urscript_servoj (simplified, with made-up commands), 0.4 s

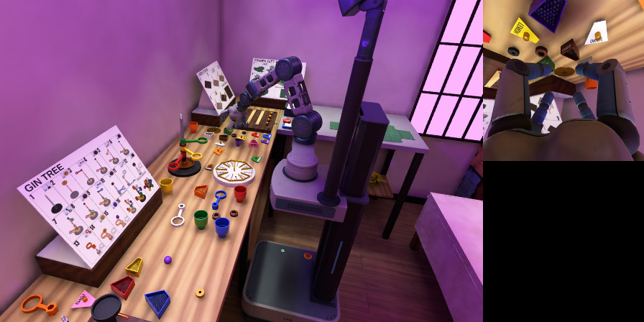R joints 89 -65 22 116 10 5 -32, 502 -421 122, 47 -40 -79, 88 17 44, 66, tips 0 -42 157, 42 0 157, 0 42 157, -42 0 157. Torso joints 592. Base. Camera 90 1104 802, 18 -84 -51, -97 -24 4
servoj([1.5501, -1.1390, 0.3791, 2.0208, 0.1755, 0.0943, -0.5593])
rq_move(151)
set_thumb([0.000, -0.042, 0.157])
set_index([0.042, 0.000, 0.157])
set_middle([0.000, 0.042, 0.157])
set_ring([-0.042, 0.000, 0.157])
set_torso([0.592])
set_base([0.000, 0.000, 0.0000])

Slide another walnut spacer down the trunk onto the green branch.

servoj([1.6780, -1.1099, 0.5541, 1.9413, 0.0912, -0.1270, -0.6818])
rq_move(150)
set_ring([-0.043, 0.000, 0.158])
set_torso([0.593])
set_base([0.000, 0.000, -0.0003])
